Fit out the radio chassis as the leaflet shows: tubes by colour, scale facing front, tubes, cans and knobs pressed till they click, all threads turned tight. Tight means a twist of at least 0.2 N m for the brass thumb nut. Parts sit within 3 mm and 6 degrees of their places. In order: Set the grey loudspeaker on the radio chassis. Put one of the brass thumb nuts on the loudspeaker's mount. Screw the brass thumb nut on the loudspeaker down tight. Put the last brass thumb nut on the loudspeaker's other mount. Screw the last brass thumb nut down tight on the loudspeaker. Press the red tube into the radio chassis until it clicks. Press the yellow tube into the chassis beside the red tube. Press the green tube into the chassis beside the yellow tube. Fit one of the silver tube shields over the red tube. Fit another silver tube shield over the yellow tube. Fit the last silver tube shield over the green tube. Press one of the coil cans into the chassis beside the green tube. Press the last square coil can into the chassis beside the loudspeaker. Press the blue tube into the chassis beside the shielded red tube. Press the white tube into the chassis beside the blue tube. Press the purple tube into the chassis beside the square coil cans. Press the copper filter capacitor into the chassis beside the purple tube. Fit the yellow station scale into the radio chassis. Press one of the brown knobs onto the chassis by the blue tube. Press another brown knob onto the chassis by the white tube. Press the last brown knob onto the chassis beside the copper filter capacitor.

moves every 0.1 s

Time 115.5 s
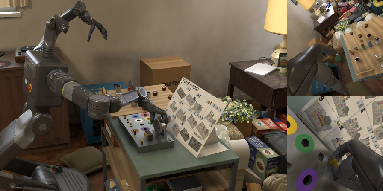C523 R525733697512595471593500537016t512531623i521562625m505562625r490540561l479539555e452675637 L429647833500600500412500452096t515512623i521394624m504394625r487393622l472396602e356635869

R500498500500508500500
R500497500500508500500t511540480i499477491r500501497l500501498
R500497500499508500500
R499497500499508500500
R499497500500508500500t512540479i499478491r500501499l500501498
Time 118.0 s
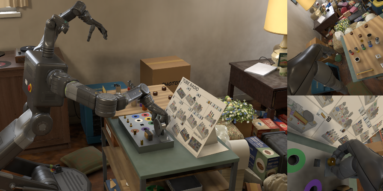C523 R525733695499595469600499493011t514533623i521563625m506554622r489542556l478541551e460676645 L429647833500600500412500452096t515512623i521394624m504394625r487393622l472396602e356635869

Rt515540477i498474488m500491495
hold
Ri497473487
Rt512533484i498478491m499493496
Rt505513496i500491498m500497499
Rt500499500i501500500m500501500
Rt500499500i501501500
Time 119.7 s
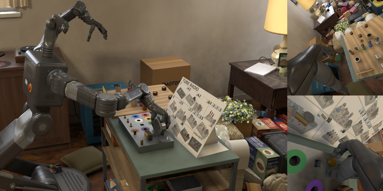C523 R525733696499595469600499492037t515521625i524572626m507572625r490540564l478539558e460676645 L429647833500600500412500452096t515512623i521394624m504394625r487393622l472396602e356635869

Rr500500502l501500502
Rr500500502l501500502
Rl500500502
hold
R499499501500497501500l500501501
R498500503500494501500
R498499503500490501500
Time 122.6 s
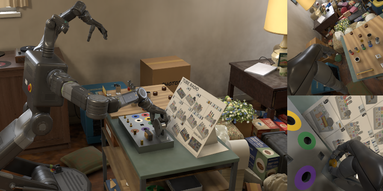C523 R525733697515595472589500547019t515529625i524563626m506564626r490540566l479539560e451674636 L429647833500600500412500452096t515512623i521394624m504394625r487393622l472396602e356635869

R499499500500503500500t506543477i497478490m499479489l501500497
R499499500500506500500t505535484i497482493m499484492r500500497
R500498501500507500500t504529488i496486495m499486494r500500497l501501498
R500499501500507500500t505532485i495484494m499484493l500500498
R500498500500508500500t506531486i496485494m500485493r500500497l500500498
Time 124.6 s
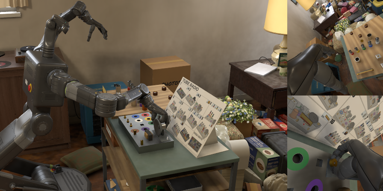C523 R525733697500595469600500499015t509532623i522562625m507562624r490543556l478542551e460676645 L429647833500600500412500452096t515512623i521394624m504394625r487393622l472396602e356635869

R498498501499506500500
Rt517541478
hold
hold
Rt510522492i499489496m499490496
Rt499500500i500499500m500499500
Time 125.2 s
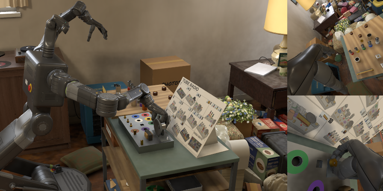C523 R525733697499595468600499493016t509531623i523562625m507563624r490543556l478542551e461676646 L429647833500600500412500452096t515512623i521394624m504394625r487393622l472396602e356635869

Rt500499500i500501500m500501500
Rt500499500i499502500m500501500
Rt501499500i499502500m500501500
R499498500t501498500i499502500m500501500
Rt504490500i500508500m500508500r500498504l500499503
Rt505491501i501511500m499510500r500499503
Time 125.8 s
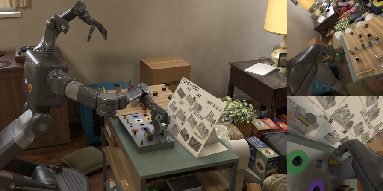C523 R525733697498595468600500492023t509528624i522566625m507566625r490543556l478542551e461676646 L429647833500600500412500452096t515512623i521394624m504394625r487393622l472396602e356635869

Rt505494501i501507500m499507500r500498507l501498506
Rt503499500i501500500m499500500r500499504
Rr500500504l500500503
Rr500500502l500500502
Rt501500500r500500502
hold
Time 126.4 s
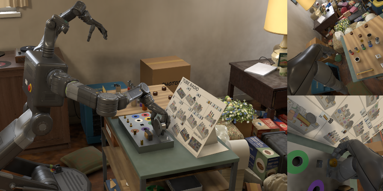C523 R525733697498595468600500492036t515521624i523572625m506572625r490541565l479539559e461676646 L429647833500600500412500452096t515512623i521394624m504394625r487393622l472396602e356635869

Rr500499501l501500501
Rr500499501
Rr500499501
R499495500
R499487500
R499482500
R499481500
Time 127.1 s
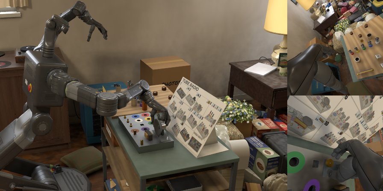C523 R525728697498595468600499492036t515521624i523572625m506572625r490540566l479539559e461675646 L429647833500600500412500452096t515512623i521394624m504394625r487393622l472396602e356635869

R499486500
hold
R499497500
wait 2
Rt500499501i500502501m500499500
Rt500492502i499510502m499492496
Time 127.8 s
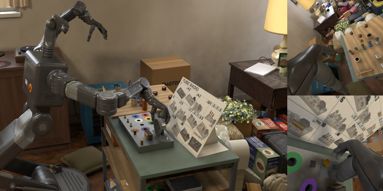C523 R525725697498595468600500492038t515520625i523574626m506572625r490540566l479539559e461675646 L429647833500600500412500452096t515512623i521394624m504394625r487393622l472396602e356635869

Rt500481501i496522501m499478479
Rt500473499i495526499m500473459
Rt500476497i494522496m500482460
Rt500485497m501496476
Ri497504498m501499489
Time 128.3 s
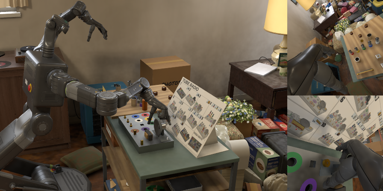C523 R525725697498595468600500492068t515490624i517602625m506544579r490540566l479539559e461675646 L429647833500600500412500452096t515512623i521394624m504394625r487393622l472396602e356635869

Rm500500495
hold
Rm500500499
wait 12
R499488502
R498478506501499500500t500507501i499498500
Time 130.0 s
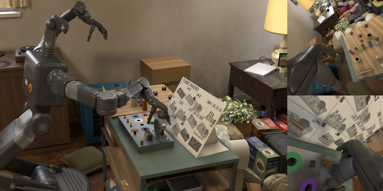C523 R525724697498595468600500492070t515488623i515602625m506544574r490540566l479539559e461674646 L429647833500600500412500452096t515512623i521394624m504394625r487393622l472396602e356635869

R495476522503495500500t500513501i499492500
R493481538504492500500t500516501i500490500
R492490549505490500500t500513500
R492496554506489500500t500513500i500491499e516500524
R491500555506489501500t500514500i500489500e516500525
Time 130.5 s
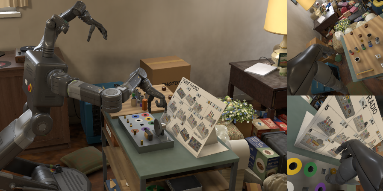C523 R523717715501597475600500505046t515506624i515590625m506544574r490540566l479539559e467674654 L429647833500600500412500452096t515512623i521394624m504394625r487393622l472396602e356635869

R491499554506489501500t500513500i500488500e515501526
R491500554507489501500t500505500i500492500e514503528
R492499554507489501500t501508499i501489499m500500499r500500499l500500499
R492500554506489501500t500498500i500498500m500500499r500500501l500500501
R492500554506489501500t500502500i500497500m500500501
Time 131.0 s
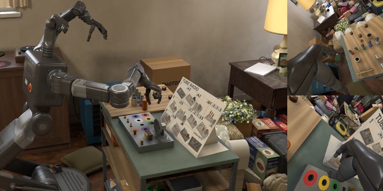C523 R518717748503599487596500527022t515521624i515573625m506544574r490540566l479539559e474675670 L429647833500600500412500452096t515512623i521394624m504394625r487393622l472396602e356635869

R491500554506488502500t501514497i502485497m500500499r500501499l500500499
R492499553506489502500t500501500i500499500m500500501r500501500l500500499e509502533
R492499553506489502500t500507499i500493499m500500499r500500499e507501534
R492499554506489502500t499493502i498507502m500500501r500500501l500500501e505503536
R492500554506489503500i499505501e504504537
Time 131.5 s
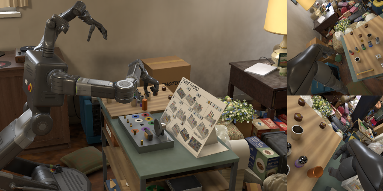C523 R514717778501600498588500547014t515526624i516567625m506543574r490540566l479539559e479677689 L429647833500600500412500452096t515512623i521394624m504394625r487393622l472396602e356635869

R492501554506489503500t500495501e502505538
R493500553506489503500e500505539
R493499553506489503500e497504541
R492500554506489503500e495504544
R493499553505489503500
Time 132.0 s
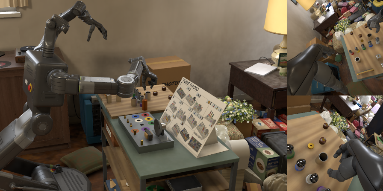C523 R510718808493599507577501564021t515522625i515572626m506543574r490541566l478539560e478679711 L429647833500600500412500452096t515512623i521394624m504394625r487393622l472396602e356635869

R493500553505489503500
R494503552505489504500
R495519538504492503500
R497534522503496501500
R500534507
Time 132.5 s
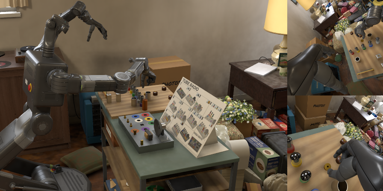C523 R507726831485598512565500576021t515522625i515572626m506543574r490541566l478539560e471684733 L429647834500600500412500452096t515512623i521394624m504394625r487393622l472396602e356635869

R500525500
R500513498
R499504499500500500500
hold
hold
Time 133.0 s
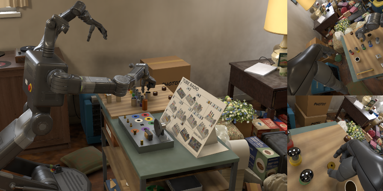C523 R507734832486598512565500576021t515522625i515572626m506543574r490541566l478539560e470687733 L429647833500600500412500452096t515512623i521394624m504394625r487393622l472396602e356635869

hold
hold
R500499498
R500499497
hold
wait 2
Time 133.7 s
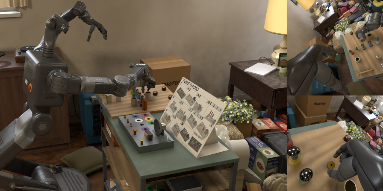C523 R507734831486598512565500576021t515522625i515572626m506543574r490541566l478539560e470688733 L429647834500600500412500452096t515512623i521394624m504394625r487393622l472396602e356635869

R500504498
R500509497t500504500i500496500
R499512498t500506500i500494500e499503500
R500510498i500494500
R500505499t500505500i500494500
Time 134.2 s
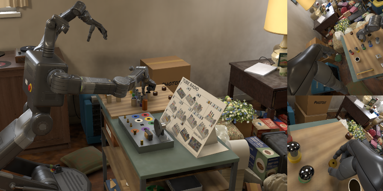C523 R507739831486598512565500576014t515527625i515567626m506543574r490541566l478539560e470689733 L429647834500600500412500452096t515512623i521394624m504394625r487393622l472396602e356635869

Rt500505500i500494500
Rt500505500i500496500
Rt500504498i501494498m500500499r500500499l500500499
Rt501509497i502489496m500500497r500500497l500500497
Rt501514496i502485495l501500497
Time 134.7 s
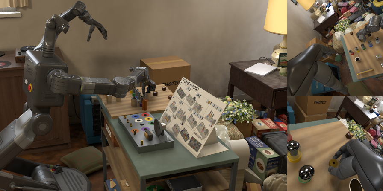C523 R507739831486598512565500576010t515528624i516563625m506544573r490541565l478539559e470689733 L429647834500600500412500452096t515512623i521394624m504394625r487393622l472396602e356635869

Ri502487496m500500497r500500497
Rt502515496m500500497r500500497l501501498
R499496498m500500497r500500497l501500498
R500487498m500500497r500500497l500500498
R500476498m500500497r500500497l500500498
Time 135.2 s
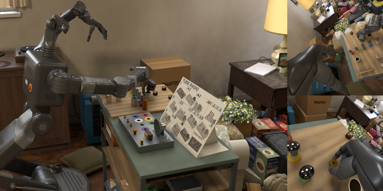C523 R507737831486598512565500576009t515529624i516563625m506544569r490540561l479540555e470689732 L429647834500600500412500452096t515512623i521394624m504394625r487393622l472396602e356635869

R500462495
R501454489500499500500m500500497r500501497l500501498
R504460473
R507473456500499500500m500500497l500501498e516491458
R509484446m500501498r499501499e515496449
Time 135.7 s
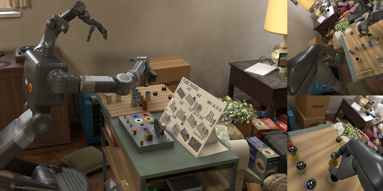C523 R508720823486598512564500576009t515529624i516563625m507544565r490541557l479541552e476681721 L429647834500600500412500452096t515512623i521394624m504394625r487393622l472396602e356635869

R509489445500499501500e510499449
R509492444
R508492445500498501500r500501499l500501500
R508492444
R509493444
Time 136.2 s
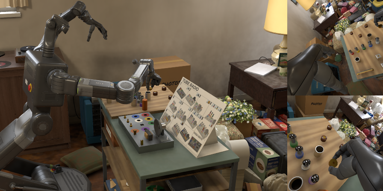C523 R514714791485598512563500578010t515529624i516563625m507545563r490543556l478542551e479682693 L429647833500600500412500452096t515512623i521394624m504394625r487393622l472396602e356635869

R510494443500499500500e494497454
R509494443
R508495445
R509496446499499501500
R510495446
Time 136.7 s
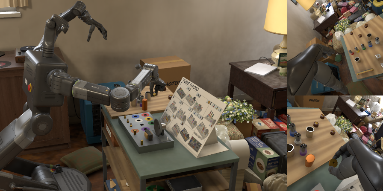C523 R519711761485598512562499578010t515529624i516563625m507545563r490543556l478542551e474681669 L429647833500600500412500452096t515512623i521394624m504394625r487393622l472396602e355635869

R509496445500498500500
R508496445
R508497445e483494469
R509497445e483494472
R509497446499499500500e484495476
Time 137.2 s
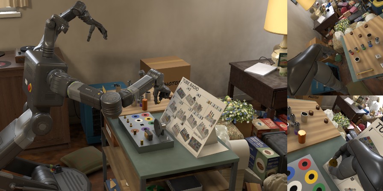C523 R524710731485598512561499579010t515529624i516563625m507545563r490543556l478542551e464679651 L429647833500600500412500452096t515512623i521394624m504394625r487393622l472396602e356635869

R509499445e485495479
R509500446500499500500
R509499445500499500500
R508500445t503515496
R508501446500499500500
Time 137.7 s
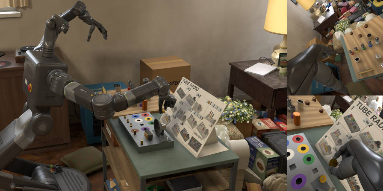C523 R530711701485598512559499581010t515529624i516563625m507545563r490543556l478542551e456677641 L429647833500600500412500452096t515512623i521394624m504394625r487393622l472396602e356635869

R508501446
R508502446499499500500
R508506448
R506520462
R503534478
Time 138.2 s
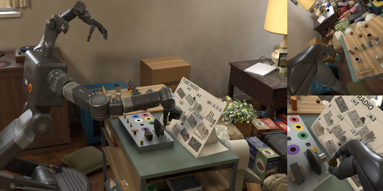C523 R534714676485598512558499581010t516529624i516563625m507545563r490543556l478542551e454677639 L429647833500600500412500452096t515512623i521394624m504394625r487393622l472396602e356635869

R501534491500499500500
R499525498
R499512500499500500500
hold
hold
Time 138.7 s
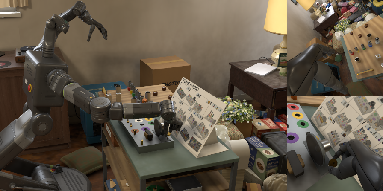C523 R535727672484598511558500582010t516529624i516563625m507545563r490543556l478542551e454680639 L429647833500600500412500452096t515512623i521394624m504394625r487393622l472396602e356635869

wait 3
R498498502
hold
hold
R499498501
hold
hold
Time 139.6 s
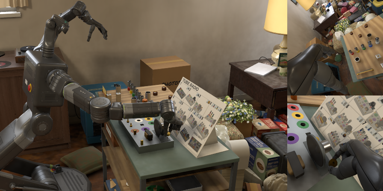C523 R535727672484598511558500582010t516529624i516563625m507545563r490543556l478542551e454680639 L429647833500600500412500452096t515512623i521394624m504394625r487393622l472396602e356635869

Rt500514496i502486496
R498499501500500499500
R498500501499500499500
R498501500
R499502500
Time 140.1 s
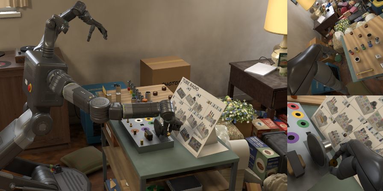C523 R534728672485598510558500582010t515530624i516564625m507545563r490543556l478542551e454680639 L429647833500600500412500452096t515512623i521394624m504394625r487393622l472396602e356635869

R499503501
R499503501
R499503501
R499504501
R499504500
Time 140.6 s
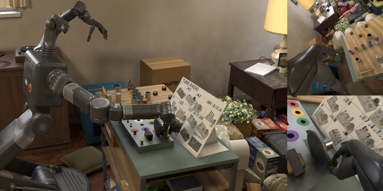C523 R534731672485598510558500582010t514529624i516563625m507545563r490543556l478542551e454680639 L429647833500600500412500452096t515512623i521394624m504394625r487393622l472396602e356635869

R499503500
R499503501
R499502501
hold
R499498500
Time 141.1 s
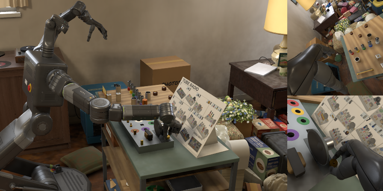C523 R534732672485598510558500582010t515529624i516563625m507545563r490543556l478542551e454681639 L429647833500600500412500452096t515512623i521394624m504394625r487393622l472396602e356635869

hold
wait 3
Rt501508498i501493498m500500501r500500501l500500501
Rt500496500i500504500m500500502r500499502
Rt498495500i502504500m500500503r500499502l500499502
Rt493498500i506502500m500500503r500499502l501499502
